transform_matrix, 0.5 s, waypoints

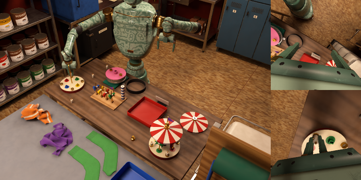R 546 -404 62, 0 0 -100, -33 95 0, 17. L 327 357 342, 0 0 -100, 0 100 0, 110. Base. Camera 1988 664 1352, -72 -24 -65, -32 95 1
right matrix: -0.945 -0.326 -0.004 0.546 -0.326 0.945 0.000 -0.404 0.004 0.001 -1.000 0.062; gripper: 0.017
left matrix: -1.000 0.001 -0.001 0.327 0.001 1.000 0.001 0.357 0.001 0.001 -1.000 0.342; gripper: 0.110
base: 0.000 0.000 0.000

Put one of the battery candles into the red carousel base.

right matrix: -0.945 -0.327 -0.002 0.546 -0.327 0.945 0.000 -0.404 0.002 0.001 -1.000 0.050; gripper: 0.000
